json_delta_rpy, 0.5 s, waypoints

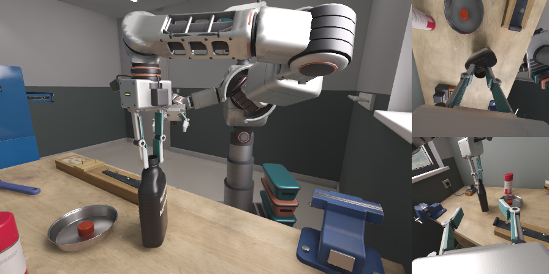R 341 292 246, -6 96 -26, 100 6 0, 98. L 327 573 229, 0 0 -100, -55 -84 0, 32. Camera 179 1028 395, 3 -97 -24, -100 -4 1

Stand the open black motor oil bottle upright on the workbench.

{"right": {"position": {"x": -0.3, "y": -0.5, "z": 0.2}}, "left": {"position": {"x": -0.5, "y": -0.9, "z": -14.7}, "rotation": {"roll": 0.0, "pitch": 0.2, "yaw": 0.0}, "grip": 0.00}}
